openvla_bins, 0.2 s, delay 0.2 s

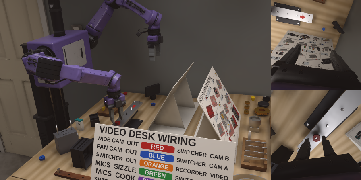R -93 143 1396, 8 92 37, 87 -25 43, 39. L 112 -189 1556, 8 92 37, 38 -37 85, 94. Base. Camera 755, -8 -92 -37

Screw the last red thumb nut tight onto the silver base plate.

118 120 95 128 128 128 105 128 128 128 128 128 128 255 128 128 128
